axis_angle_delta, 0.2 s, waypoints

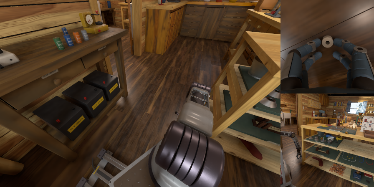R 514 -521 17, 0 -1 -100, 11 -99 1, 28, tips 19 -22 146, 18 22 146, -18 22 146, -18 -22 146. Base. Head -34 44. Camera 289 144 1025, 59 -40 -70, -56 -83 0

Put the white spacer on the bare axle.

position: 0.0 0.0 0.0; gripper: 2.5; thumb: 0.0 0.3 0.1; index: 0.0 -0.2 0.1; middle: 0.0 -0.3 0.1; ring: 0.0 0.2 0.1
base: 0.0 0.0 0.0
head: 0.1 0.0
